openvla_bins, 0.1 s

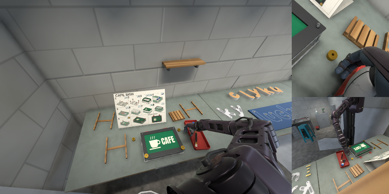R 320 275 770, -2 88 48, -23 -47 85, 37, tips 12 14 104, 20 65 105, 5 64 105, -8 34 55, -18 33 50. Base. Head -28 42. Camera 1605, 0 -74 -67

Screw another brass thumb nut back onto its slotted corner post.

126 127 131 131 135 133 119 128 128 128 128 128 128 128 128 128 128 128 128 128 128 128 128 128 128 128 128
